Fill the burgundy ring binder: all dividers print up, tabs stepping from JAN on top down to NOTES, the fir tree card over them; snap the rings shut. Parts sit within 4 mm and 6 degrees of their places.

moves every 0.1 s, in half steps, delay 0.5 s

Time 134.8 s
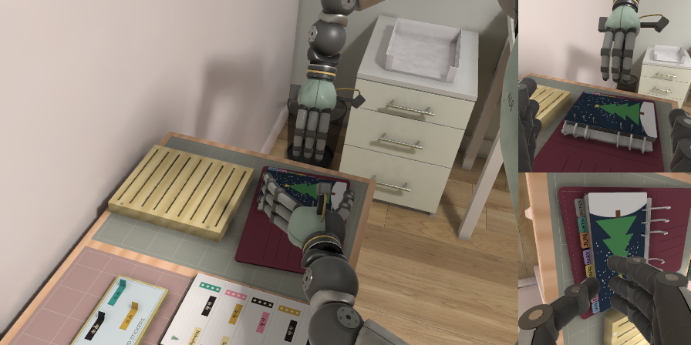C540 R534670475491584447484446417008t500486645i523512647m500512646r477512647e608582534 L530660430494516599600508505126t500576645i523426647m500426647r477426647e593660316

R491480478513500496500t500488500i500511500m500511500r500511500 L492512467469506504500
R483482469517500498500t500488500i500512500m500512500r500512500e455494495 L490518471466506504500
R479484459520500498500t500489500i500511500m500511500r500511500 L490520477464508502500
R474490450521500497500m500507500 L491524481464508502500e417482486
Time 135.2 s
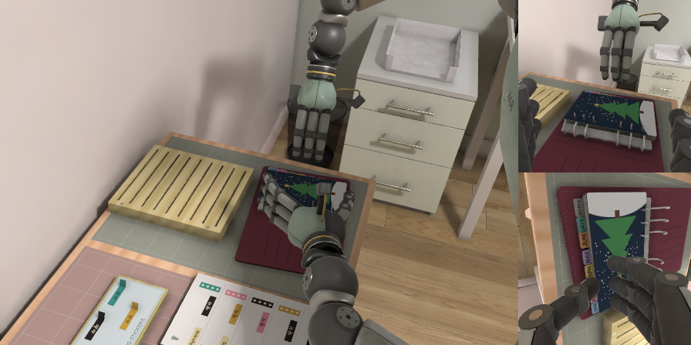C540 R534669475491585449484448416014t500484645i523515647m500515646r477515647e608582534 L529661428495522597600509503126t500576645i523426647m500426647r477426647e591659314

R472496448520500495500 L492528485467508503500e415476483
R469500442520500495500 L492534491466508504500e409470488
R469506442521500497500 L495534494466506504500e409468501
R473510443520500498500e401500452 L497534497466506504500e412468509
